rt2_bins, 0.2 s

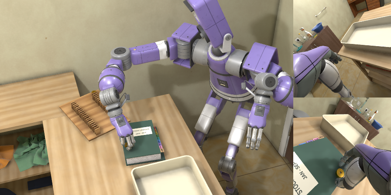R 601 -185 69, 0 0 -100, 46 89 0, 34, tips 14 23 124, 24 71 125, 6 71 125, -10 41 65. L 421 299 204, 0 0 -100, -97 -25 0, 96, tips 15 12 123, 21 -106 124, 4 -106 125, -13 -107 122. Base. Camera 1642 659 1378, -64 -45 -62, -55 83 -4

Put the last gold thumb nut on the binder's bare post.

0 128 127 140 128 128 128 166 128 128 128 128 128 128 128 128 128 128 128 128 128 128 128 128 128 128 0 128 128 128 128 128 128 128 128 128 128 128 128 128 128 128
